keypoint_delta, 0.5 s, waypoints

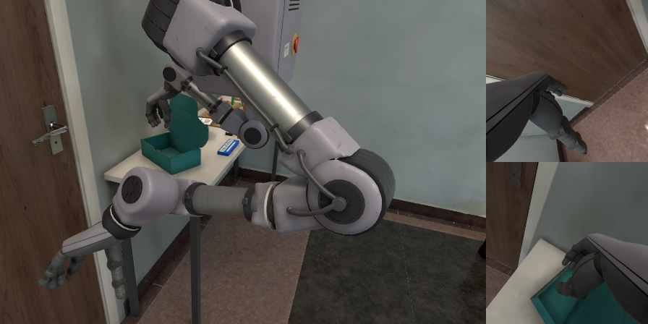R -270 432 1115, 6 100 -6, -92 8 38, 34, tips 15 23 124, 23 71 125, 5 71 125, -13 71 122, -33 72 109. L -248 488 440, -7 94 -32, 96 -2 -28, 96, tips 15 12 123, 26 -105 124, 5 -106 125, -16 -106 122, -40 -102 103. Base. Camera 624, 2 45 89, 100 -5 0

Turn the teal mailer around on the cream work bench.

R580588503476506499495497530t500500500i500500500r500500500l500500500 L500500500 B500500500
